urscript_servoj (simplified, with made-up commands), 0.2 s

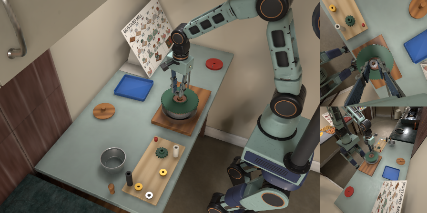R joints -5 17 -2 113 1 49 -82, 459 27 183, 1 1 -100, 100 -9 1, 26. Torso joints 373. Base. Camera 12 888 1070, 37 -59 -72, -85 -53 0
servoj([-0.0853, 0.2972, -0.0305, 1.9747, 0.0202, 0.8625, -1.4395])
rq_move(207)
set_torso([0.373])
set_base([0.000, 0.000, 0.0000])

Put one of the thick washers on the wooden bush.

servoj([-0.0820, 0.2979, -0.0341, 1.9705, 0.0146, 0.8654, -1.4432])
rq_move(254)
set_base([0.000, 0.000, 0.0001])
